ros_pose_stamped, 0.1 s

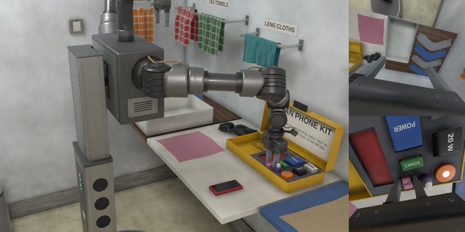R 566 -308 843, 0 0 -100, 2 -100 0, 31. L 397 455 1318, 0 0 -100, 0 100 0, 110. Base. Camera -403 -1389 1648, 39 83 -39, 90 -43 1
right_pose: {position: {x: 0.5662, y: -0.3084, z: 0.8433}, orientation: {x: -1.000, y: -0.008, z: 0.002, w: 0.002}}
right_gripper: {position: 0.0311}
left_pose: {position: {x: 0.3974, y: 0.4549, z: 1.3181}, orientation: {x: 0.000, y: 1.000, z: 0.000, w: 0.000}}
left_gripper: {position: 0.1100}
base: {forward: 0.0000, left: 0.0000, turn_left: 0.000}

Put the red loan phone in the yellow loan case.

right_pose: {position: {x: 0.5663, y: -0.3084, z: 0.8531}, orientation: {x: -1.000, y: -0.008, z: 0.002, w: 0.002}}
left_pose: {position: {x: 0.3977, y: 0.4549, z: 1.3179}, orientation: {x: 0.000, y: 1.000, z: 0.000, w: 0.000}}
